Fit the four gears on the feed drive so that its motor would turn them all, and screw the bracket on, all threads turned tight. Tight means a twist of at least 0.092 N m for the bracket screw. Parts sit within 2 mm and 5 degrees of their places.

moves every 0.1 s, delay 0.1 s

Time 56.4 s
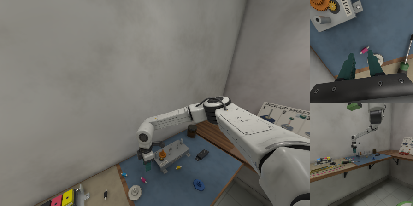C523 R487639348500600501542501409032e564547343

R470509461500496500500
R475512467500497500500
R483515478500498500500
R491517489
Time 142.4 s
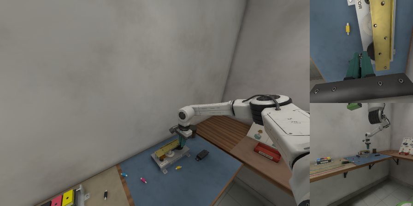C523 R542630382500600500436500577009e600541329

R456497494500449500500
R456499494500449500500
R456501494499449500500
R457503494500450500500
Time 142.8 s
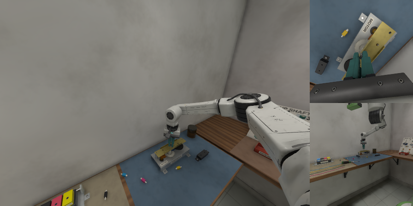C523 R524629379500600500401500514009e590541335

R459504494500453500500
R465506495500459500500
R471508496500466500500
R479510497500475501500
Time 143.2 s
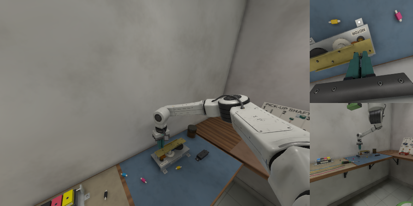C523 R506632377500600500415500447009e575545341

R487511498500484501500
R494510499500492500500
hold
hold
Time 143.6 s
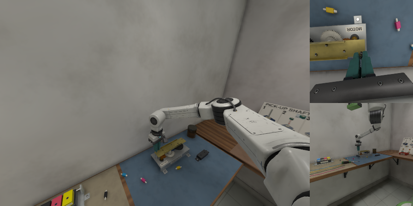C523 R503635376500600500424500435009e571548341

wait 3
R500501500
R500502501
R500504501
R500505501
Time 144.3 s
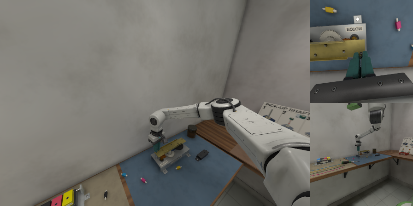C523 R503636377500600500424500435009e571548341

R500505500
R500505500
R500506500
R500506500
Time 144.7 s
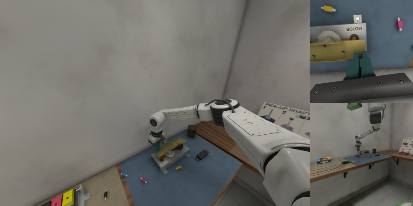C523 R503638377500600500424500435009e571550341

R500506500
R501505500
R501505500
hold
